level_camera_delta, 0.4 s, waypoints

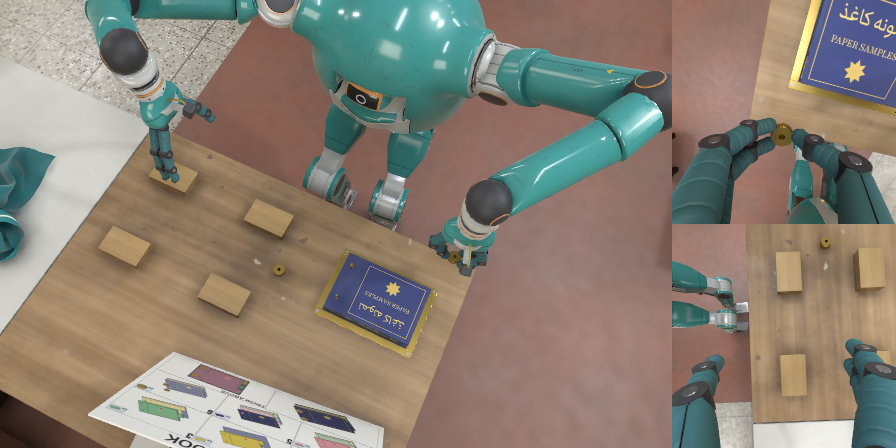R -237 973 606, 29 95 -15, -42 -1 -91, 126, tips 0 -75 145, 12 74 147, -12 74 147. L 277 1032 408, 0 100 1, -97 0 24, 16, tips 0 16 144, 12 -16 146, -12 -17 146. Base. Camera 1127, 4 91 41, 100 -5 0

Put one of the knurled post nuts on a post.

R500500500t500500500i500500500m500500500 L500500500500500500485t500490496i500508497m500508497 B531472500
